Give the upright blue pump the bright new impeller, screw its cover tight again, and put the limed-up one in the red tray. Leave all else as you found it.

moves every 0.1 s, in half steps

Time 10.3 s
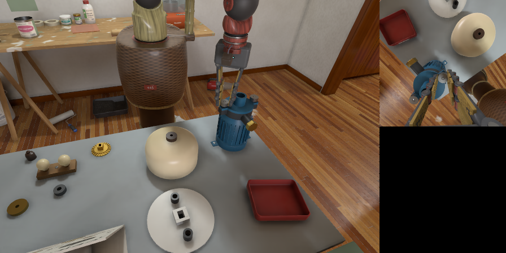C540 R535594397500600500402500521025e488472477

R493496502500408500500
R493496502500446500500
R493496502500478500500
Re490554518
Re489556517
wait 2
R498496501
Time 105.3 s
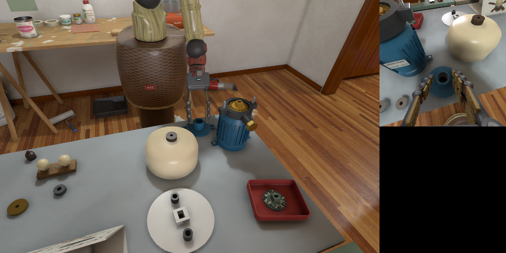C540 R517633421506576436400500490054e486484496

R499504498
hold
hold
R498496501500500500476
R498498501
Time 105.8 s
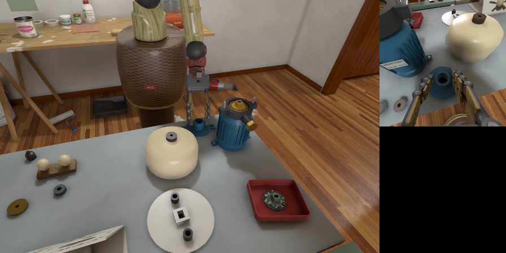C540 R517634420507576436400500490054e486485495

hold
hold
R499496502
hold
hold
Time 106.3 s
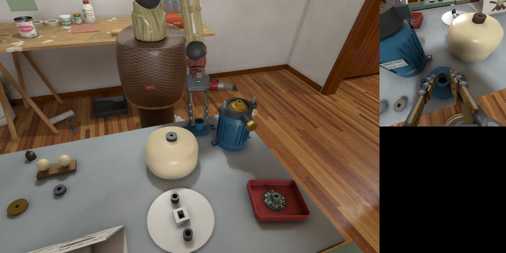C540 R518634420506576436400500490040e486485495

hold
hold
hold
hold
hold
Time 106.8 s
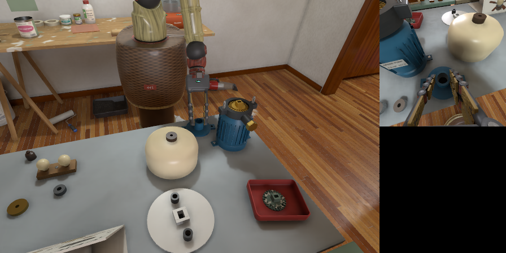C540 R518634420506576436400500490039e486485495

hold
hold
R498488501
R498472501
R499436502
R499402502
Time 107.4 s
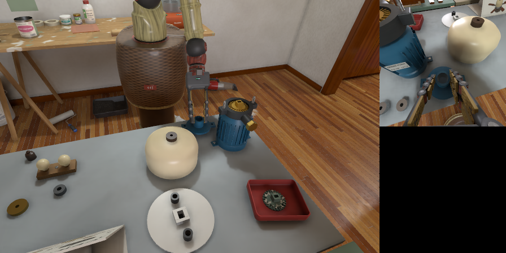C540 R517629420507576436400500490039e485481497

R499374504500498500500
R499362504500496500500
R504358501498496499500
R510364495498494499500
R537378480499490502500
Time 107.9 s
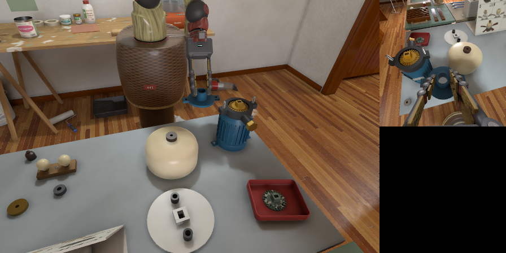C540 R518600421509576436401500487039e475456508

R565398465500488500500
R594434449498486499500
R606466444498484499500
R598486450498486499500
R579490459498488499500
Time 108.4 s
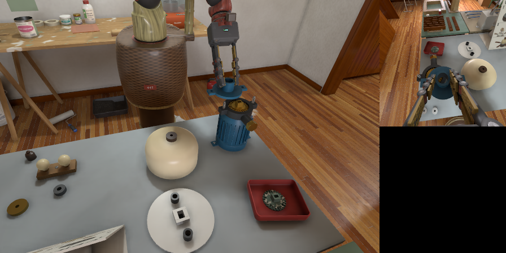C540 R540583408515577438403499475039e484449500

R549496475e537514467
R524500488e526514476
R507500498e516512488
R499498502499500498500e509508492
Re508504494
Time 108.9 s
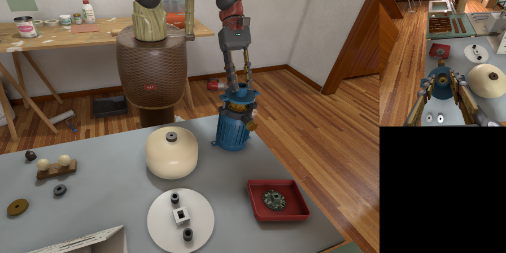C540 R548584404517576438404499472039e488451496

hold
hold
hold
hold
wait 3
R497492503
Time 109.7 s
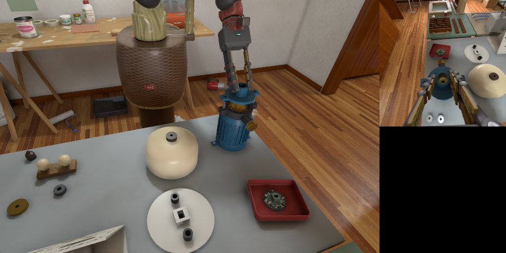C540 R548584404518576438404500472039e489451496

hold
hold
hold
R498496501
R498500499
R499502498
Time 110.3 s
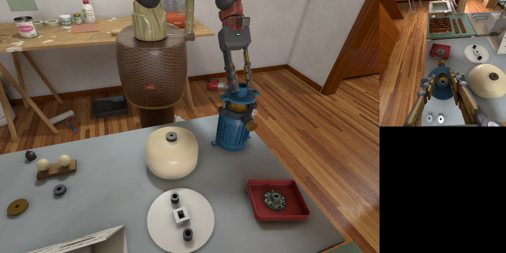C540 R548584404518576438404500472039e489451496

R499504498
R498506499
R497508503
R497506503
R497506503
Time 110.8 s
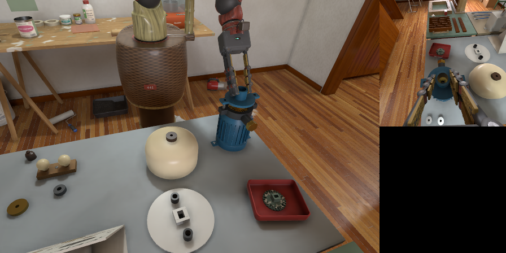C540 R548587403518576438404500472039e489453495

R498506501
R498506501501500498500
R497506503
R497506503
R497506503
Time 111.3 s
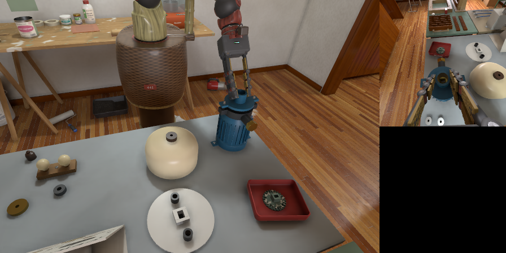C540 R548590403518576438404501472039e490455494

R497506503
R497506503
R498506501
R497508503
R497506503
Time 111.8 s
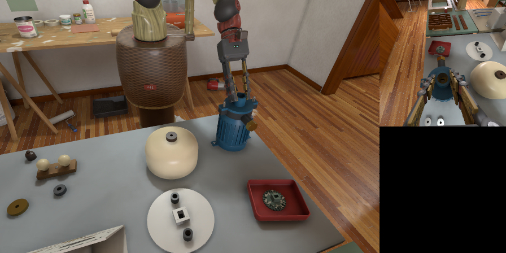C540 R548593403518576438404501472039e491457493

R497510503
R497512503
R498496501500500500500
hold
hold
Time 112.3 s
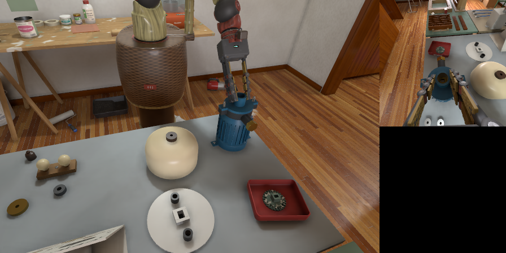C540 R548593403518576437404500473039e491457493

hold
hold
hold
R497498503500498500517
hold
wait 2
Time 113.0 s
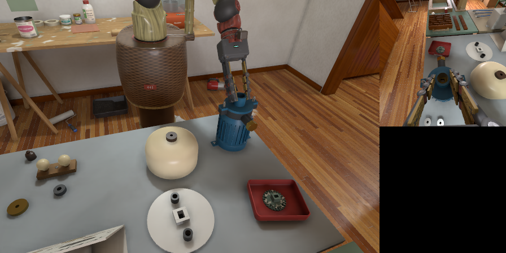C540 R548593403518576438404500472042e491457493

hold
hold
hold
hold
R498492501
R499486502
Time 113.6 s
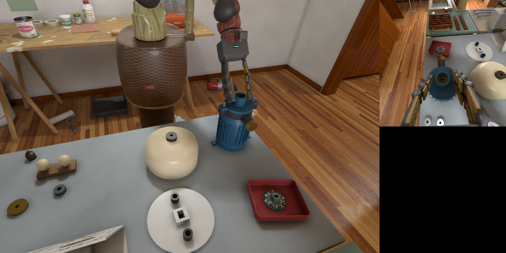C540 R548593403519576438404500472056e491457493

R499472502
R497456503
R494446521507508496486
R491454560520522487500
R489472595531536480500
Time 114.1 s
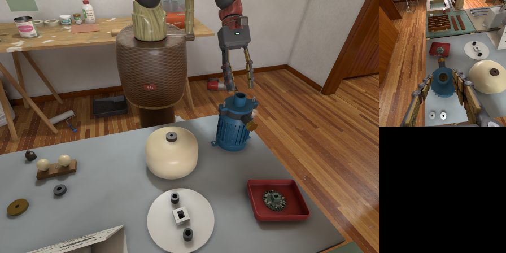C540 R547584406518578440403503475056e488448497

R485498612538548476500
R485528608545556476500
R487560586548566479500
R491584560549574483500
R496602536548580487500
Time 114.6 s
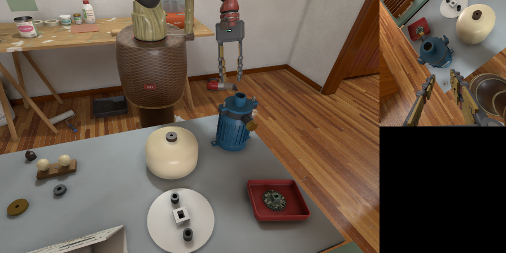C540 R544590430512592463407523528042e493442496

R496612522545582490500
R495616515541580495500
R494612513534572500500
R497598512525556501500
R498580508516538501500
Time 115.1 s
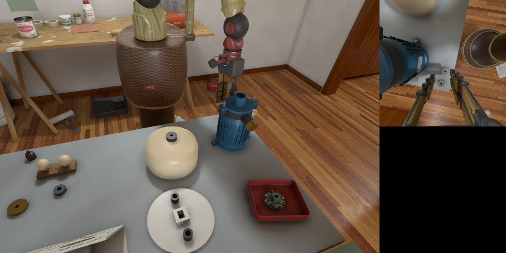C540 R544619434501600493448506585042e509460474

R497554503508518500500
R496530501
R497512503
hold
hold
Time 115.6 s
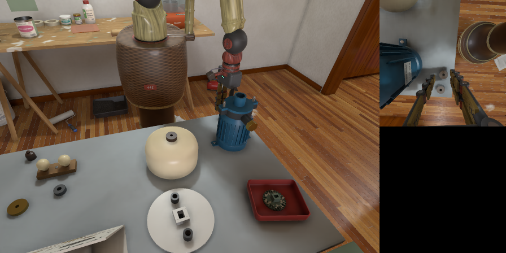C540 R544630435500600499459501591042e513466469

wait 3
R500496500
hold
hold
R498498501
hold
